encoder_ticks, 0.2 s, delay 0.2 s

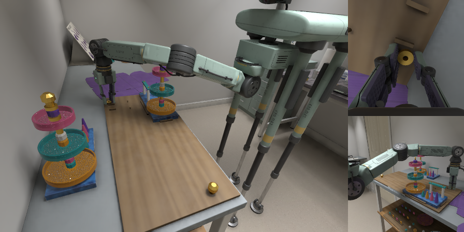R joints -9 111 106 62 64 86 19, 823 -238 32, 0 0 -100, 94 35 0, 24. Torso joints 596. Base. Camera 836 596 450, -35 -77 -53, -93 37 7
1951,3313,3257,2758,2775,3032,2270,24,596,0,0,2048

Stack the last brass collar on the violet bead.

1951,3316,3255,2755,2773,3036,2271,13,596,0,0,2048
